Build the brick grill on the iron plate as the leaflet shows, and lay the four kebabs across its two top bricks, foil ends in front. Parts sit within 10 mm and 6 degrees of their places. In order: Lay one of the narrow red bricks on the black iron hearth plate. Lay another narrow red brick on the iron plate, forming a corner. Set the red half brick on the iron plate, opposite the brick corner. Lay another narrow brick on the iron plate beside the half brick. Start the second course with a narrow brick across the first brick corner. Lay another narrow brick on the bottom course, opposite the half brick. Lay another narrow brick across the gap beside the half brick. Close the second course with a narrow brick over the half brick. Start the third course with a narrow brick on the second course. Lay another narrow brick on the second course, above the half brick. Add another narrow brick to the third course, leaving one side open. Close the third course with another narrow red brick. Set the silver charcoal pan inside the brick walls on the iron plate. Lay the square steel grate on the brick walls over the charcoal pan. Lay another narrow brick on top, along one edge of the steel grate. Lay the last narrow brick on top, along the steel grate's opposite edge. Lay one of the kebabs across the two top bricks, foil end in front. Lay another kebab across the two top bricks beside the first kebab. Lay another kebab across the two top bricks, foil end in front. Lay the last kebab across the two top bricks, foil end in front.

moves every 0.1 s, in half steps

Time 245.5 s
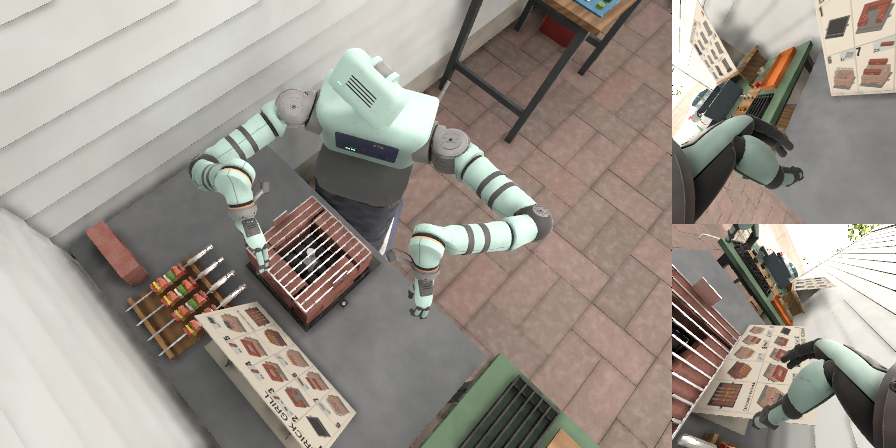C565 R470751341486595473550483415072t513497605i520581605m505582605e429764411 L568768318494600503479496598024t512479605i520443605m505442605e637734362

hold
hold
hold
R473506497501506497500
R446512493501512497500
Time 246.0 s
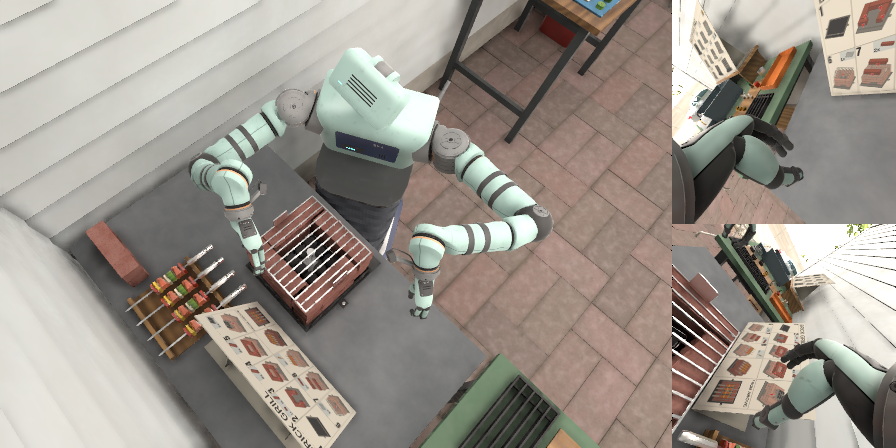C565 R466752340486596474547483414072t513497605i520581605m505582605e428765412 L568769318494600503479496598024t512479605i520443605m505442605e637733362

R423518489501516497500
R407522487502520495500e493526516
R400524485502524495500e496526512
R399526488502526495500e496520512
R398526492502526495500
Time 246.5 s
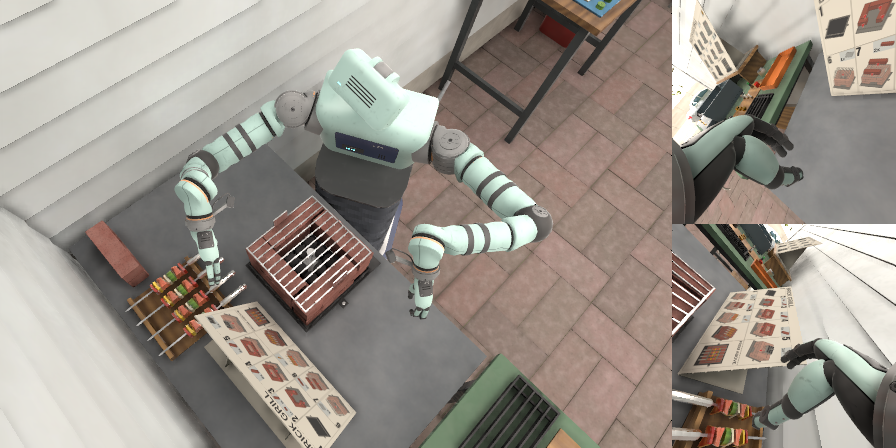C565 R440759336487597479528483405072t513497605i520581605m505582605e425770417 L568769318494600503479496598024t512479605i520443605m505442605e637734362

R399526494503526497500
R400528496502526495500
R399530500502528495500
R399530505502530495500e500510504
R400532507502530495500
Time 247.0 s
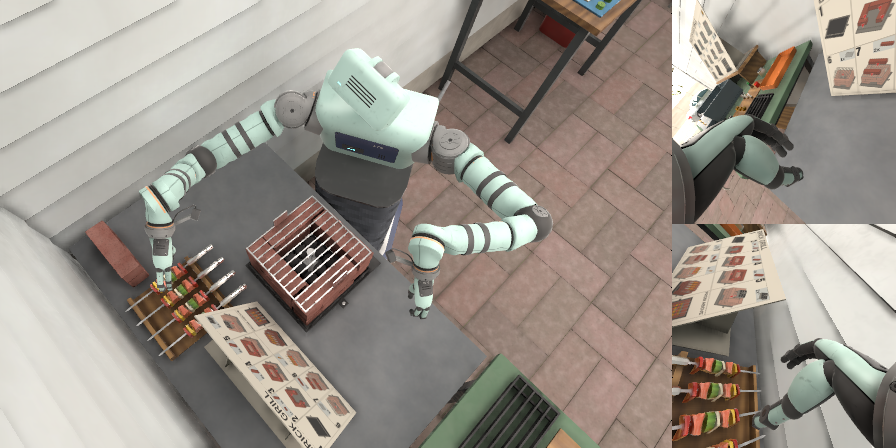C565 R412767335488598486502486401072t513497605i520581605m505582605e423772422 L568769318494600503479496598024t512479605i520443605m505442605e637734362

R402532512502532495500
R404532518502534495500
R404534524502534495500
R406536530504534494500
R409538537504536494500
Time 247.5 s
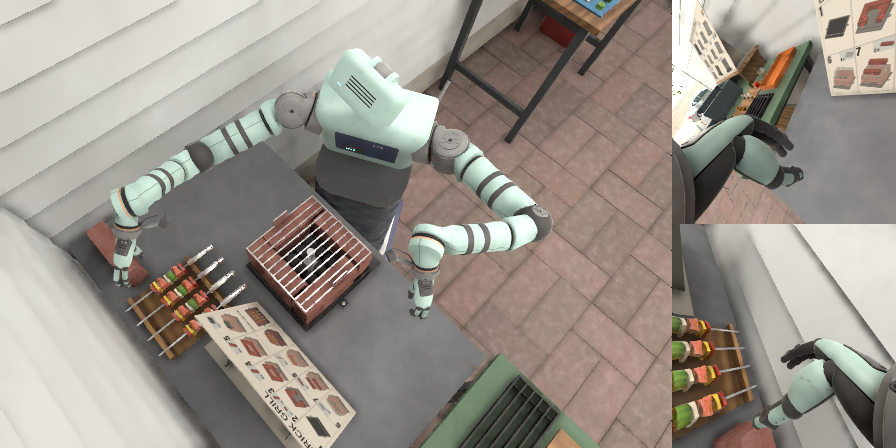C565 R386778341491599493470490405072t513497605i520581605m505582605e421771426 L568769318494600503479496598024t512479605i520443605m505442605e638734362

R414540544503538492500
R418540553503540492500
R424540559503540492500
R432540567503538492500
R443538569504536494500
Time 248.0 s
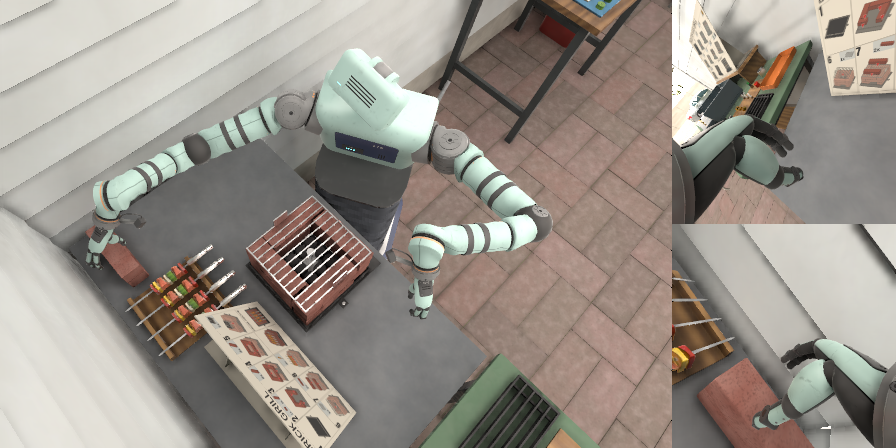C565 R365789356498600498438497422072t513497605i520581605m505582605e418772433 L568769318494600503479496598024t512479605i520443605m505442605e638734362

R458530559504530494500
R472520543503520497500
R485510523502510499500
hold
hold
hold
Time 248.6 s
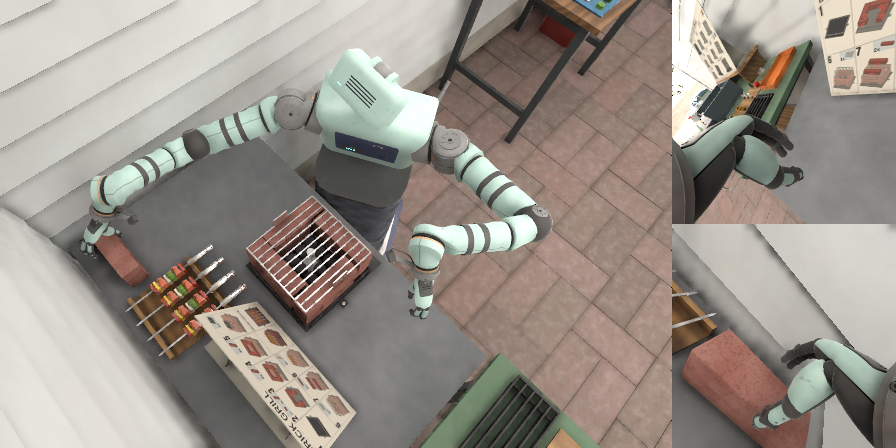C565 R360793363500600500428500431072t513497605i520581605m505582605e416773437 L568769318494600503479495598024t512479605i520443605m505442605e638734362

R504524500499500498500
R506548500t500502500i500497500m500498500
R503548501t500508500i500492500m500492500
R501538504t500511500i500488500m500488500
R501522504t500511500i500488500m500488500
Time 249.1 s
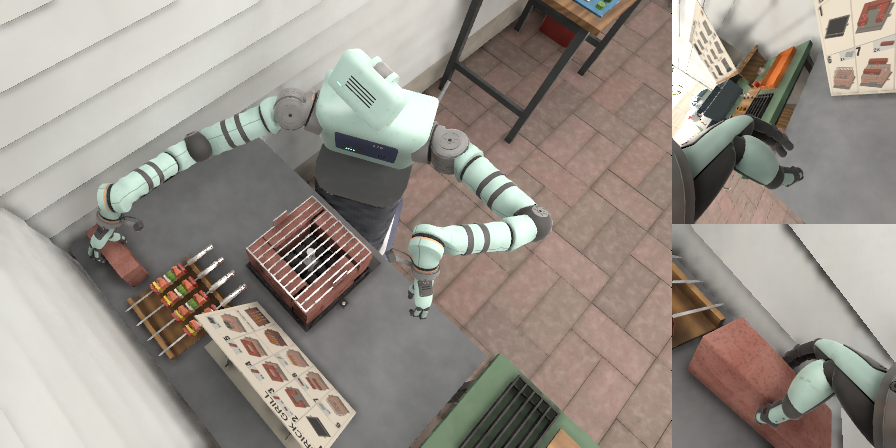C565 R361803363500600500428500431059t513503605i520574605m505575605e417778439 L568769318494600503479495598024t512479605i520443605m505442605e638734362

Rt500510500i500490500m500489500
Rt500505500i500498500m500498499
Rt501520498i499491499m500491498
Rt503534493i498484498m499485496
Rt503537491i498481498m499482496
Rt503539490i499479497m499480495
Ri499478497
hold
Rt504538489m500480495
R500496504
R500472504
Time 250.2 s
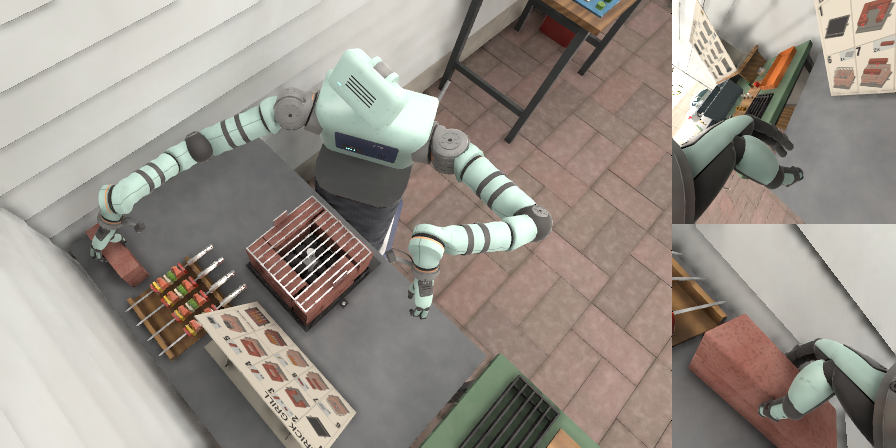C565 R361804363500600500428500431050t513508605i520571605m505571605e418778439 L568769318494600503479496598024t512479605i520443605m505442605e638734362

R504444500
R525426492500490500500
R551420482503478497500
R575430471504468494500
R590446461506462493500
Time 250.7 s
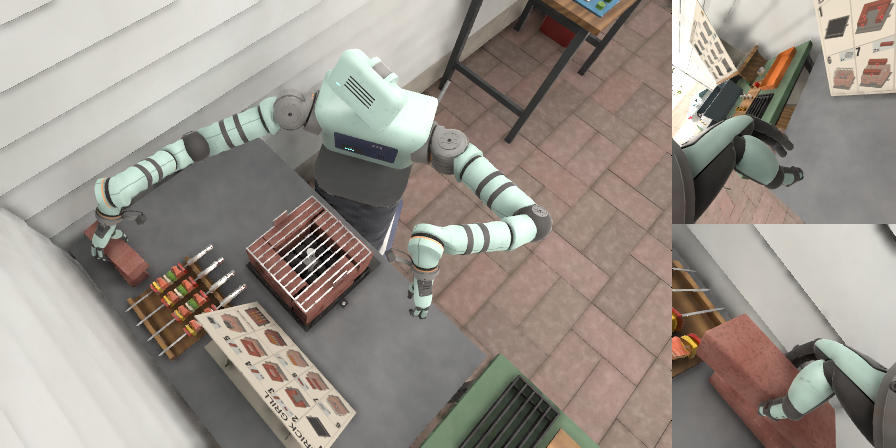C565 R371789358502600503439504421050t513508605i520571605m505571605e417773435 L568768318494600503479496598024t512479605i520443605m505442605e638734362

R595456457508458493500
R596456459508458493500
R600456465508458493500
R603456473506462493500
R606454485503478497500e517498468
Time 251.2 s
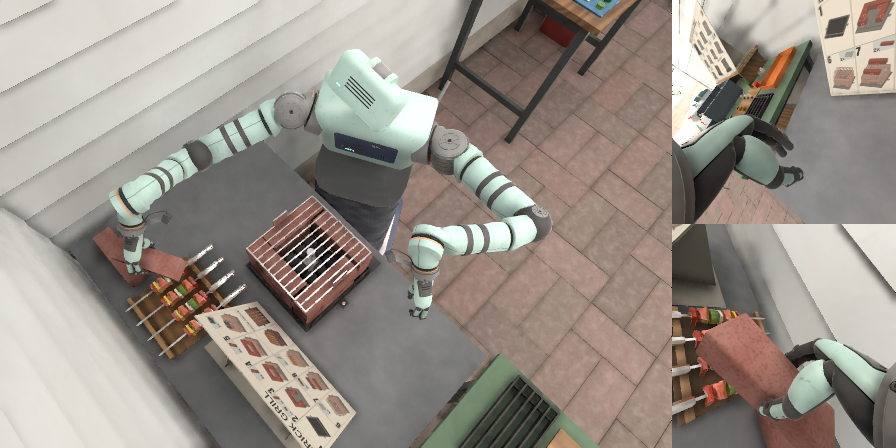C565 R397780348505599512473513405050t513508605i520571606m505571605e420770426 L568769318494600503479495598024t512479605i520443605m505442605e638734362

R608454497503494501500
R607458506501502504500
R607458510500504504500
R606458515501502504500
R606458515501502504500t502538489
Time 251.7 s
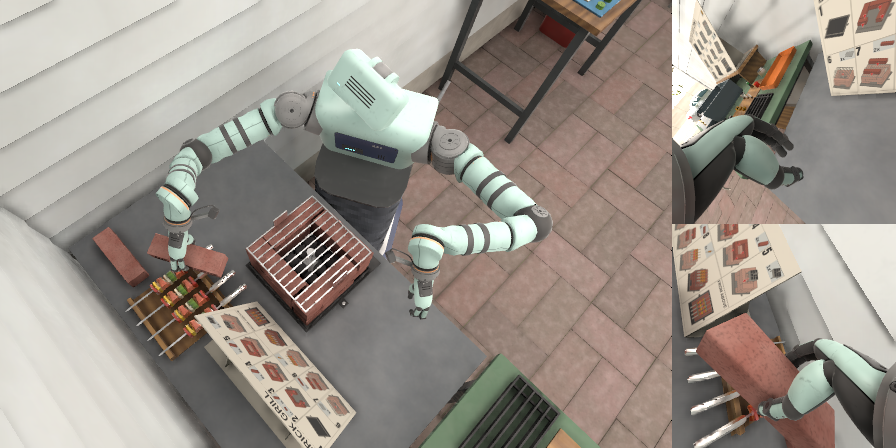C565 R427770349500599514473513405050t514508605i520571606m505571605e420766425 L568769318494600503479495598024t512479605i520443605m505442605e638734362

R608462512501504504500e510464470
R608466508499506503500
R607476499496514501500
R605488494494524500500
R602500486489534500500e536466443
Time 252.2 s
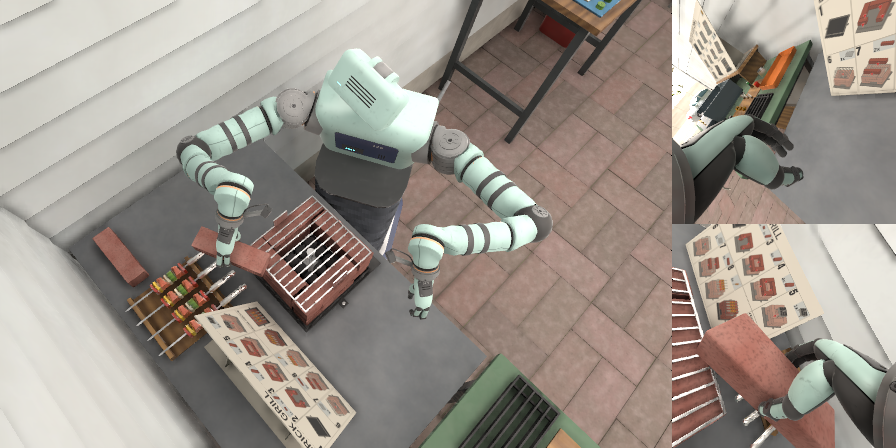C565 R456766349498599512462511408050t513508605i520571606m505571605e423754417 L568769318494600503479495598024t512479605i520443605m505442605e638734362

R602508480487540501500e549468432
R600514476487542501500e555460432
R596514478487540499500e560444438
R575508484489532498500e555444453
R550502491491522499500e543458468
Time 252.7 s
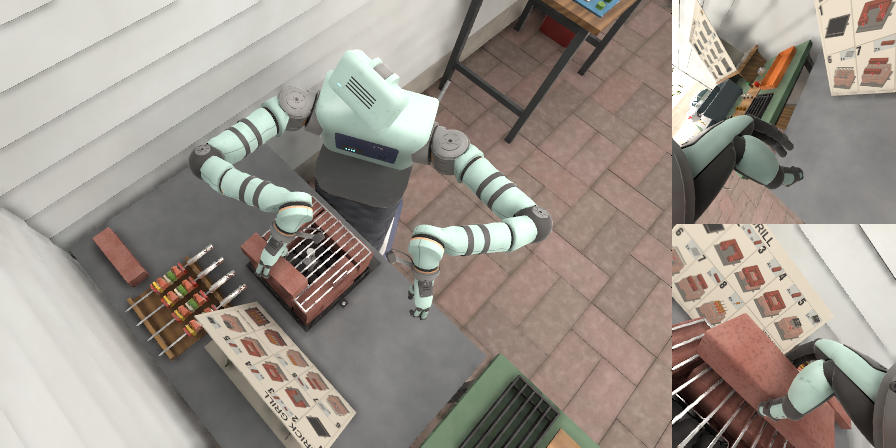C565 R482772342499600502432501427050t513508605i520571606m505571605e437740402 L568769318494600503479495598024t512479605i520443605m505442605e637734362

R525496499496512500500e527480481
Re510498492
hold
hold
R501502502
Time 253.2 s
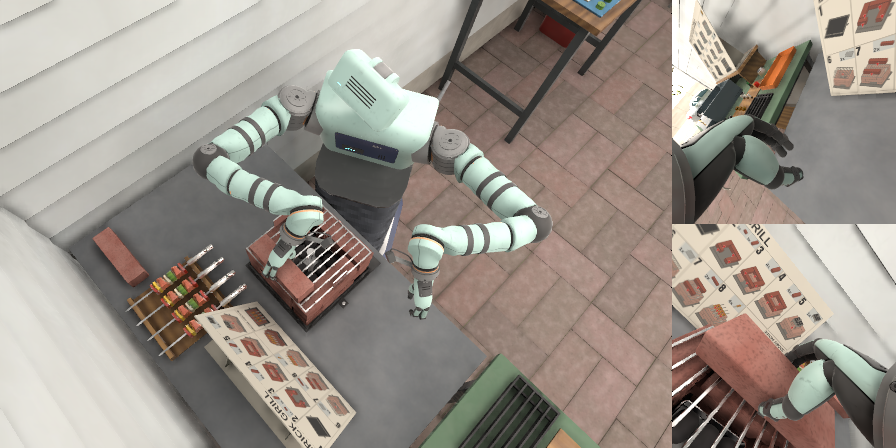C565 R485772342500600500428500431050t513508605i520571606m505571605e440737400 L568769318494600503479495598024t512479605i520443605m505442605e637734362

R501512502502500499500
R499514503
R499510503
hold
hold
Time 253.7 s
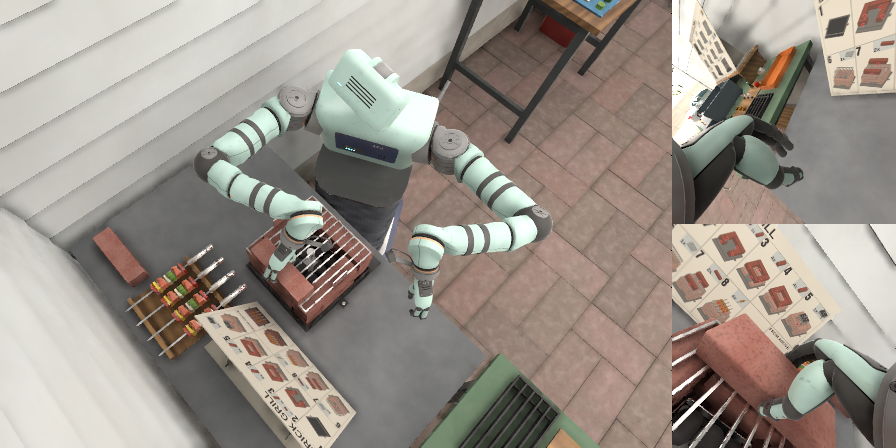C565 R485777341500600501428501431050t513508605i520571606m505571605e440739400 L568769318494600503479496598024t512479605i520443605m505442605e637734362

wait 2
R500498504t500520497i499489499m500490498
R500496504t500501500i500500501m500499500
R499494503t500499500i500501500m500501500
R499494503t500499500i500502500m500502500
R499490503t500499500i500502500m500502500
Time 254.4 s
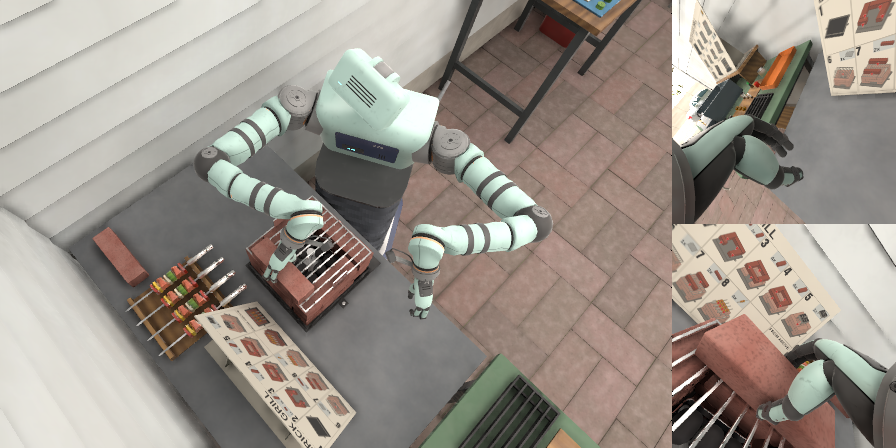C565 R485777341500600501428501431055t513505605i520573606m506573605e440739400 L568769318494600503479495598024t512479605i520443605m505442605e637734362

R500484504t500499500i500503500m500503500
R500468504t500491499i500508500m500508500
R495448504t500490500i500510500m500511500
R485438506t500493500m500507500
R469442510501500502500t500498500i500502499m500502499e494464517
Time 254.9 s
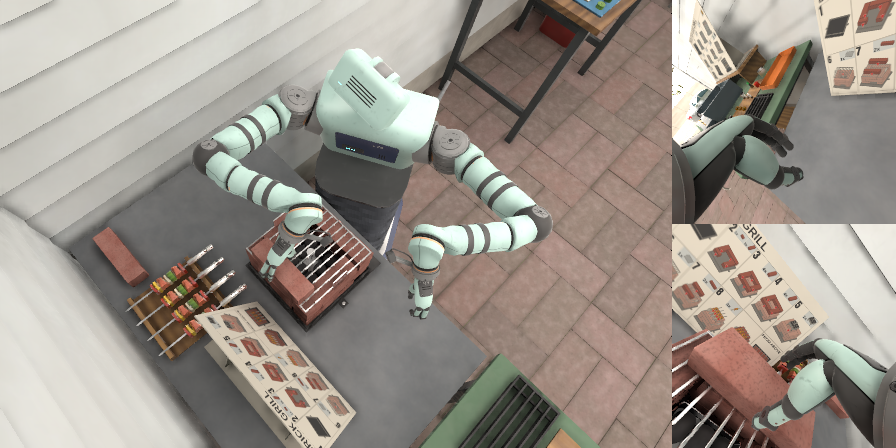C565 R484767341500600501428501431075t513495604i520584606m506583606e440733401 L568769318494600503479495598024t512479605i520443605m505442605e637734362

R442466512505500507500i500498500m500499500
R416494515510500509500t500501500
R402510519510500509500
R400514519510500509500
R403518520510500509500
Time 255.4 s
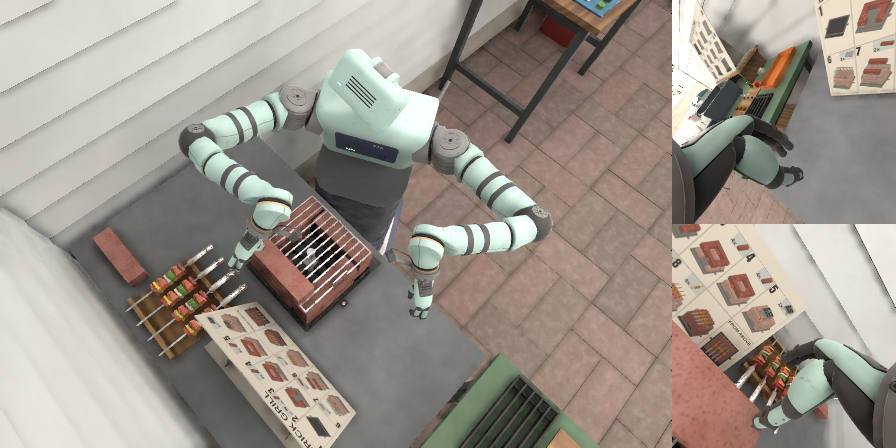C565 R461765345493599509428501431073t513496604i520582606m506582606e430732412 L568769318494600503479495598024t512479605i520443605m505442605e637734361

R405522520508500510500e467538532
R404528518509500512500e469544531
R404532518511500511500
R407536519510500509500
R408536518508500510500
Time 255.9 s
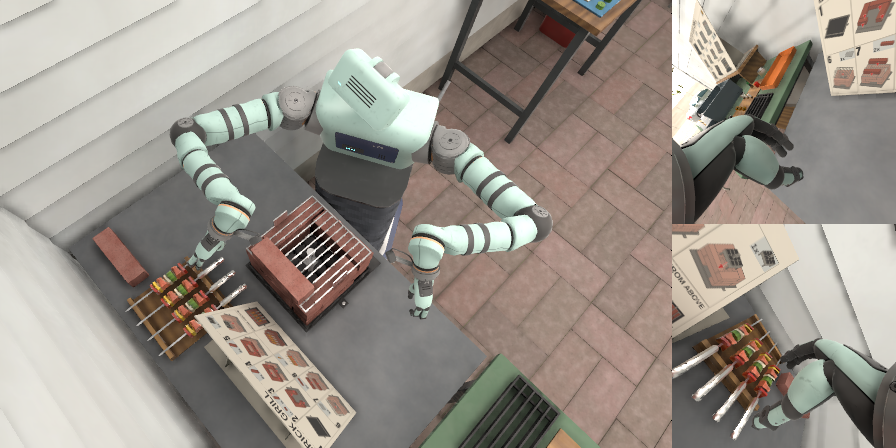C565 R435774350484597518428501430073t513496604i520582606m506582606e420741423 L568769318494600503479495598024t512479605i520443605m505442605e637734362

R408536518508500510500e483542524
R408538518508500510500
R406538517508500510500
R406536517508500510500
R408538518508500510500
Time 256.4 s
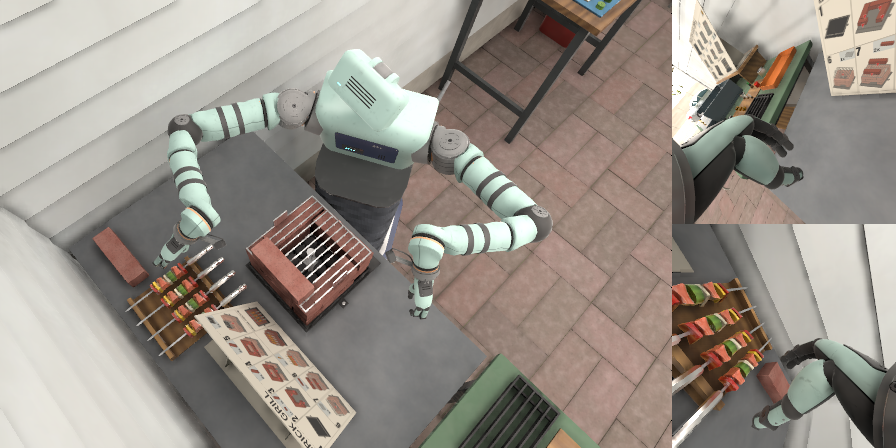C565 R409785354476593526428501431072t513496604i520582606m506582606e416749432 L568769318494600503479496598024t512479605i520443605m505442605e637734362

R408538518508500510500
R408538518508500510500
R408538518508500510500
R408538516508500510500
R408538516508498510500
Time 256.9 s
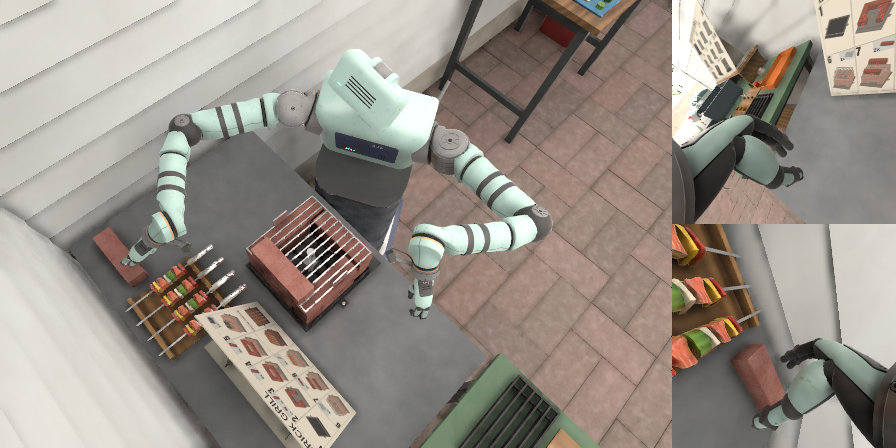C565 R382796358468588534428500431072t513496604i520582606m506582606e415754435 L568769318494600503479496598024t512479605i520443605m505442605e637734362

R410538518507498508500
R416534515507500508500
R434528513505500509500
R456518508502500506500
R476508505501500504500
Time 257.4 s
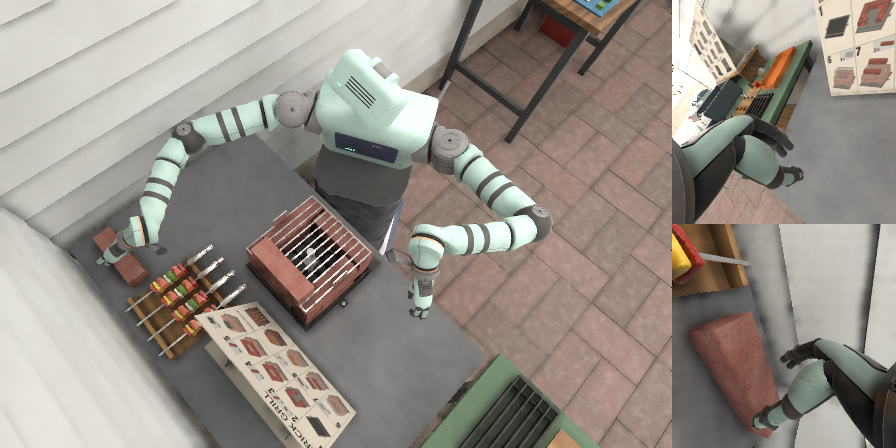C565 R362804362462583540428501431072t513496604i520582606m506582606e416759433 L568769318494600503479496598024t512479605i520443605m505442605e638734362

hold
hold
hold
R502524506497500499500
R503548507t500503500i500499500m500498500
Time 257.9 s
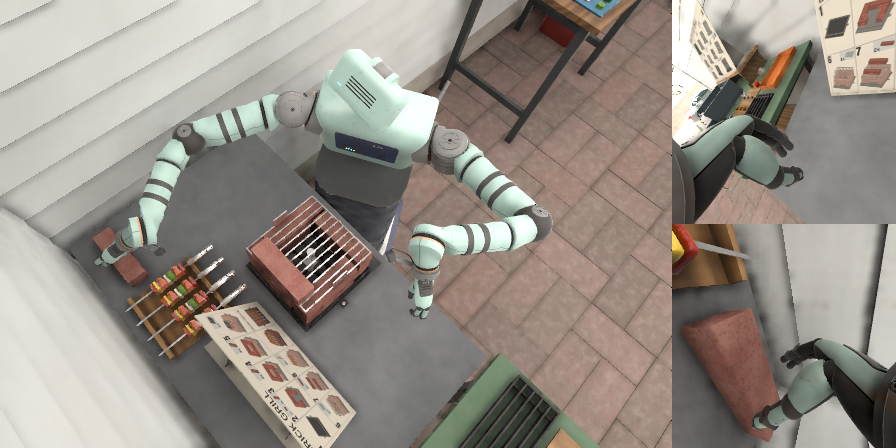C565 R361807362461583540428500431072t513496604i520582606m506582606e416760433 L568769318494600503479496598024t512479605i520443605m505442605e638734362

R502552506t500508500i500494500m500492500
R501540502t500512500i500490500m500489500
R501522502t500511500i500491500m500489500
R501504504t500511500i500491500m500489500
Rt500499500i500495500m500500499
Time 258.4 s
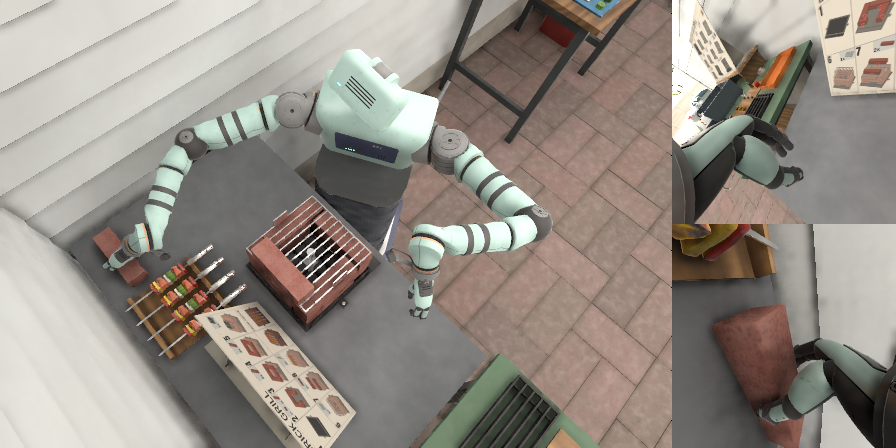C565 R362816362461583540428500431053t512506605i520573606m506572606e416764432 L568769318494600503479496598024t512479605i520443605m505442605e638734362

Rt501513499m500493498
Rt502528495i499490499m499486496
Rt503540490i498484498m499481495
Rt503538490
R499498503t504539489i498481497m500478495
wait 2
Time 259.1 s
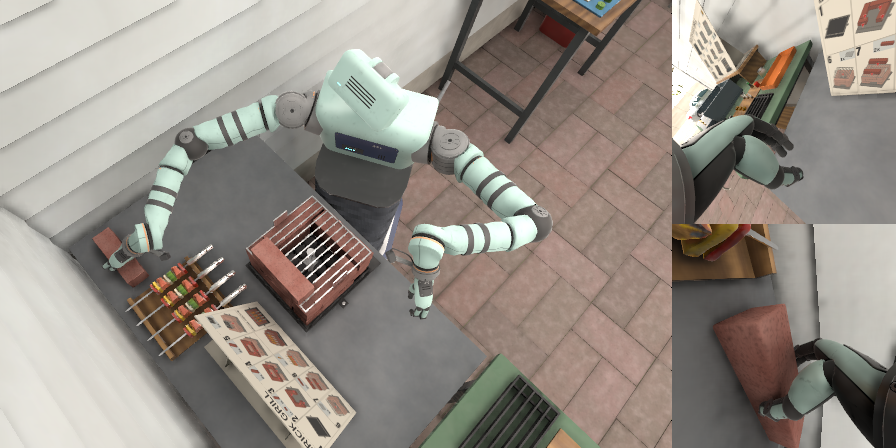C565 R362816362462583540428500431050t513509605i520572605m506572605e416764432 L568769318494600503479496598024t512479605i520443605m505442605e638734362

R501472504e502486493
R503442501500498500500
R516414492502488499500
R536396477504476499500t499539488
R550398468506468500500
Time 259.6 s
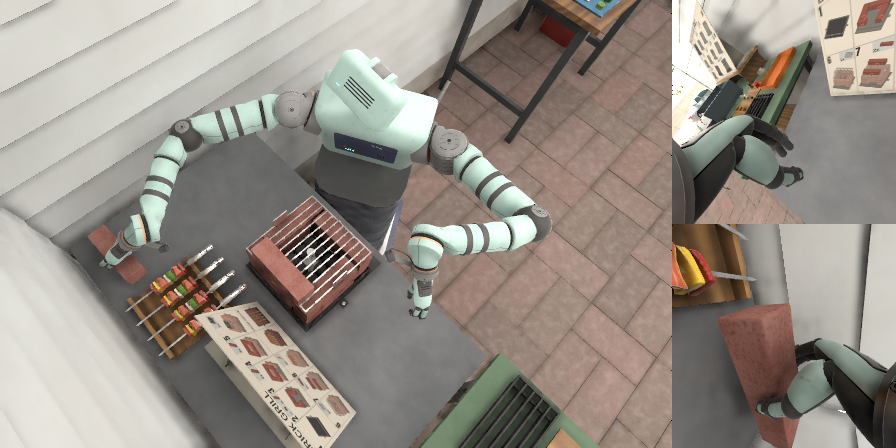C565 R366799358457583537437502422050t516508605i520572605m506571606e415757434 L568769318494600503479496598024t512479605i520443605m505442605e638734362

R557406459506462500500
R560414455506458498500
R560414455507456497500t498539488
R558416456507458497500
R559414458507458497500
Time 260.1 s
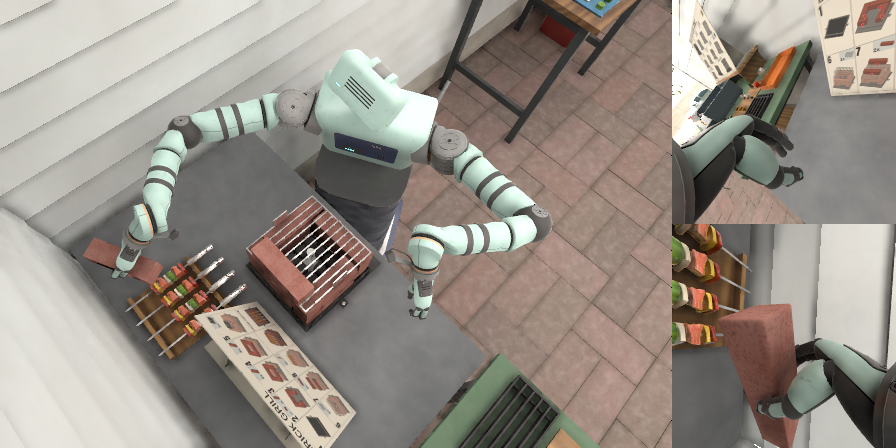C565 R382777345447581523473510404050t516508605i520572605m506571606e416750432 L568769318494600503479495598024t512479605i520443605m505442605e638734362

R561416459507458497500t497538489i499481498
R564418460506458498500
R567426468506458498500e520476462
R572434476505458496500e518478474
R576442486500458496500
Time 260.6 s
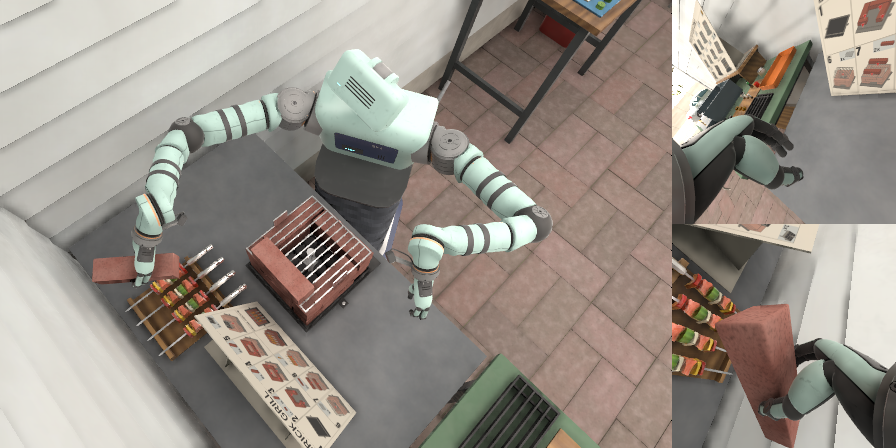C565 R400759335443582505514516402050t513509605i521572606m507572606e420743425 L568769318494600503479495598024t512479605i520443605m505442605e638734362

R581452492497458497500
R584460500496458495500
R587464503496458495500
R588466505496458495500
R587468509498456494500
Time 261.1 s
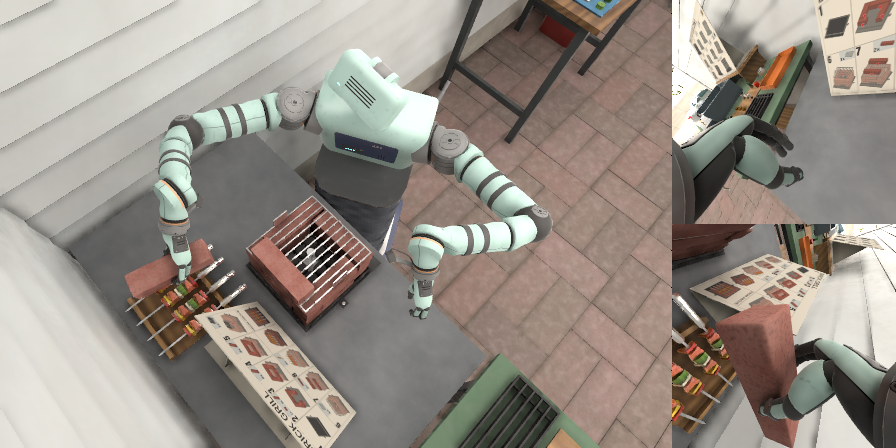C565 R424750333449584480552512416050t513509605i521572606m507572606e420741425 L568769318494600503479495598024t512479605i520443605m505442605e638734362

R588472517497456493500
R590478523495458491500
R589482530495458491500
R587486537495458491500
R589488543494458490500
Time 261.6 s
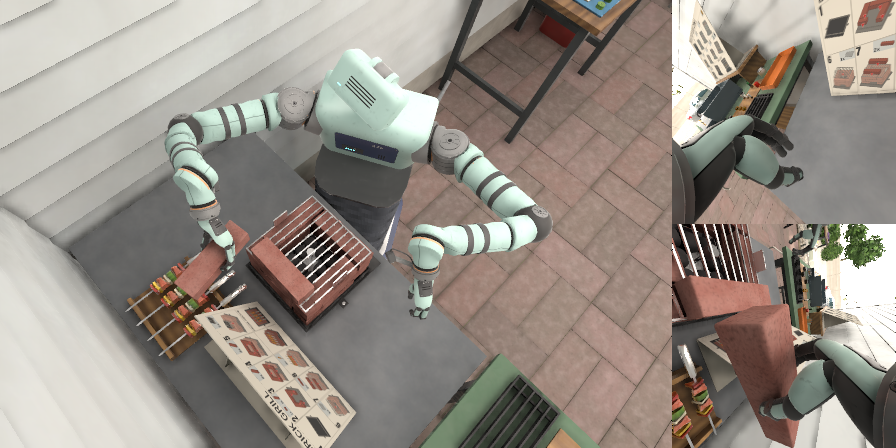C565 R449746339467585458582504443050t512509605i521572606m507572606e419743427 L568769318494600503479495598024t512479605i520443605m505442605e638734362

R588490545496458489500t502538488m498478493
R588492545496458491500
R588492543496458491500
R586498544496460491500
R584504545496458491500
